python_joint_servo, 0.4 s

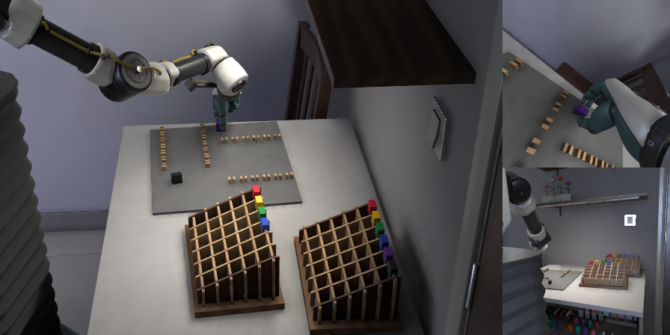R joints 28 39 49 67 -58 -57, 498 -522 35, 5 2 -100, 93 36 5, 26, tips 15 26 124, 23 67 126, 6 67 125, -10 40 66, -21 39 59. Torso joints 442. Base. Camera -1340 -1025 1067, 83 19 -53, 22 -98 -1
arm.servo_j([0.481, 0.675, 0.850, 1.161, -1.010, -0.989])
arm.gripper.move(0.026)
arm.move_thumb(0.015, 0.026, 0.124)
arm.move_index(0.023, 0.067, 0.126)
arm.move_middle(0.006, 0.067, 0.125)
arm.move_ring(-0.010, 0.040, 0.066)
arm.move_little(-0.021, 0.039, 0.059)
torso.move(0.442)
base.move(0.000, 0.000, 0.000)

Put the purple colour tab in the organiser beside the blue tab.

arm.servo_j([0.479, 0.674, 0.856, 1.152, -1.008, -0.984])
arm.gripper.move(0.021)
arm.move_thumb(0.015, 0.030, 0.124)
arm.move_index(0.023, 0.061, 0.126)
arm.move_middle(0.006, 0.063, 0.125)
